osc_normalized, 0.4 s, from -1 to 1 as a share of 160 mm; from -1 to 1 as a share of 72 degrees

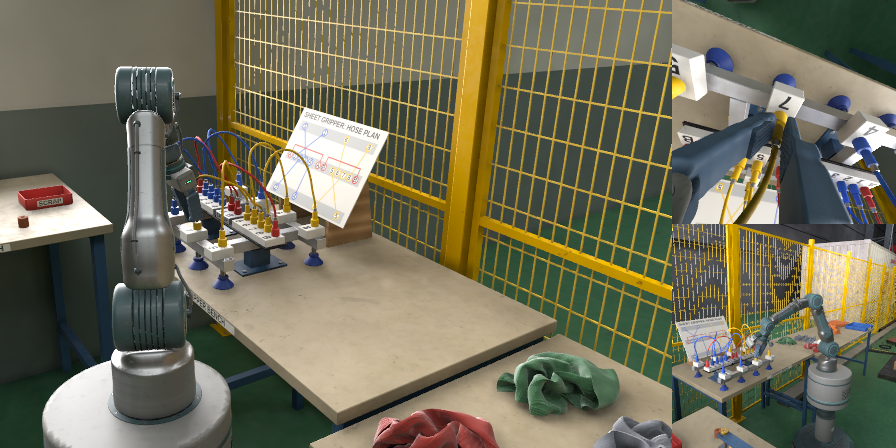R 255 529 999, 33 11 -94, -23 97 3, 12. Base. Camera -186 -1117 1599, 44 83 -34, 89 -45 4

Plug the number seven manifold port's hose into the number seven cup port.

[0.000, -0.002, -0.045, 0.000, 0.000, 0.000, 1.00, 0.000, 0.000, 0.000]
